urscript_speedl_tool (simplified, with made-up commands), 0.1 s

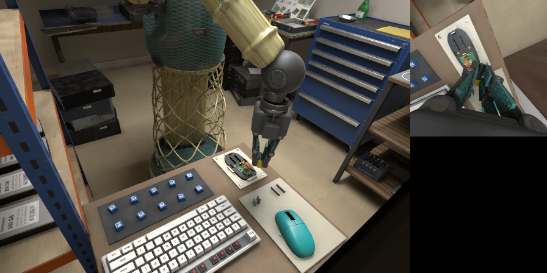R 165 426 464, -1 100 0, 98 0 -19, 13. Camera 511, 3 62 78, 100 -4 0

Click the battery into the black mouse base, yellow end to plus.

speedl(in_tool([0.102, -0.094, 0.000, -0.03, 0.02, -1.69]), a=5)
rq_move(238)
